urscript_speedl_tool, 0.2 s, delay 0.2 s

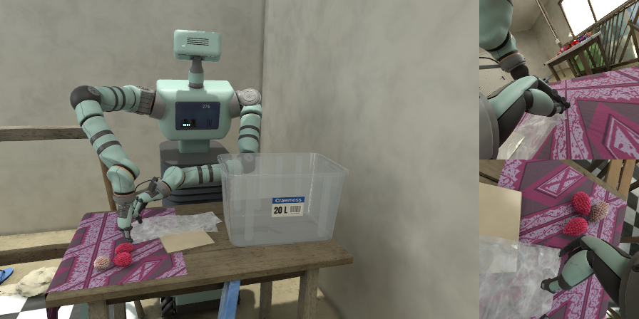R -322 476 938, 13 79 60, -23 61 -76, 37, tips 13 5 104, 13 73 106, 5 37 62. L -356 472 1038, -47 85 -23, 32 41 85, 0, tips 11 -41 103, 20 -37 104, 2 -40 106. Camera 1109, 0 24 97, 100 -2 0

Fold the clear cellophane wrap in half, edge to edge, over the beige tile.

speedl(in_tool([0.001, -0.001, 0.001, 0.00, 0.00, 0.00]), a=5) # right
rq_move(138) # right
set_thumb([0.000, 0.000, 0.000]) # right
set_index([0.000, -0.001, -0.005]) # right
set_middle([0.000, 0.000, 0.000]) # right
speedl(in_tool([-0.005, -0.004, 0.001, 0.00, 0.00, 0.00]), a=5) # left
rq_move(255) # left
set_thumb([0.000, 0.000, 0.000]) # left
set_index([-0.005, -0.002, -0.001]) # left
set_middle([0.000, 0.000, 0.000]) # left
